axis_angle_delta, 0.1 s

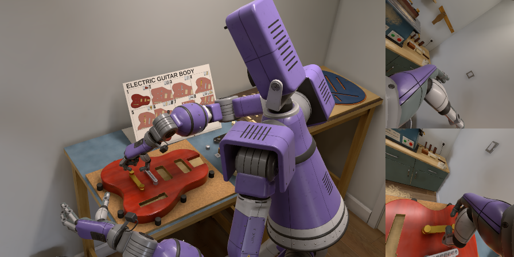R 512 72 113, 0 -1 -100, 87 49 0, 14, tips 17 27 107, 17 67 108, 7 43 74, -10 40 66. L 431 432 309, 72 -70 0, -69 -71 12, 96, tips 15 12 123, 21 -106 124, 4 -106 125, -13 -107 122. Base. Camera -185 1080 1181, 35 -74 -58, -89 -46 5

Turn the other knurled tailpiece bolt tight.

right position: 0.5 -0.3 -0.1; rotation: 0.03 0.02 1.00 9.0; gripper: 1.4; thumb: 0.0 0.0 0.0; middle: 0.0 0.0 0.0; ring: 0.0 0.0 0.0
left position: 0.0 0.0 0.0
base: 0.0 0.0 0.0
